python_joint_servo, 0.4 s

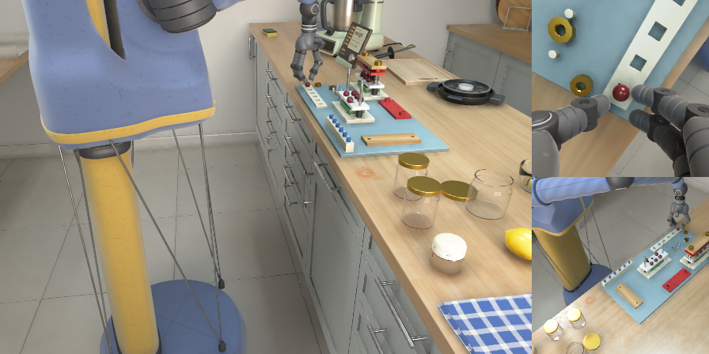R joints 108 -13 -121 82 -58 21 -4, 710 301 981, 1 0 -100, -98 -18 -1, 21, tips 0 -23 177, 15 21 178, -15 21 178. Torso joints 777. Base. Camera -199 -1279 1518, 37 80 -48, 91 -42 0
arm.servo_j([1.888, -0.234, -2.105, 1.426, -1.008, 0.375, -0.063])
arm.gripper.move(0.021)
arm.move_thumb(0.000, -0.023, 0.177)
arm.move_index(0.015, 0.021, 0.178)
arm.move_middle(-0.015, 0.021, 0.178)
torso.move(0.777)
base.move(0.000, 0.000, 0.000)

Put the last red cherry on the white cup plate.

arm.servo_j([1.864, -0.240, -2.117, 1.416, -1.000, 0.358, -0.065])
arm.move_thumb(0.000, -0.022, 0.177)
arm.move_middle(-0.015, 0.022, 0.178)
